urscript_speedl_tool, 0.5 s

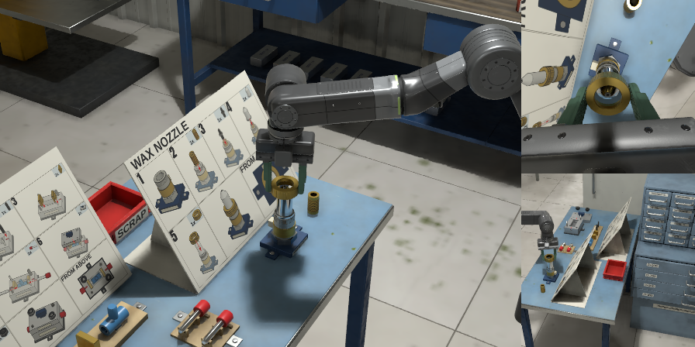R 42 932 1257, 0 100 0, 99 0 -13, 55. Base. Camera 1083, 0 58 81, 100 1 0

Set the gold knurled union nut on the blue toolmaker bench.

speedl(in_tool([-0.094, -0.023, -0.038, 0.01, 0.00, 0.58]), a=5)
rq_move(151)
set_base([0.000, 0.000, 0.000])
